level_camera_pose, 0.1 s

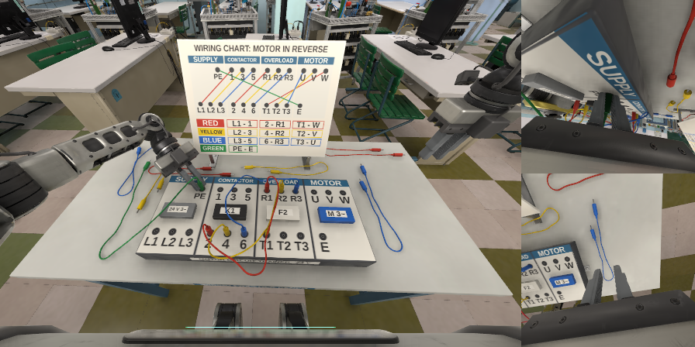R 398 278 294, -1 100 0, 100 1 0, 21. L -187 426 312, 59 66 -47, 62 0 78, 12. Base. Head 0 50. Camera 494, 0 77 64, 100 0 0
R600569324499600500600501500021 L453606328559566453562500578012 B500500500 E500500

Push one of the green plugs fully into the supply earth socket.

R600570323 L453606328559566453562500578027 E499500
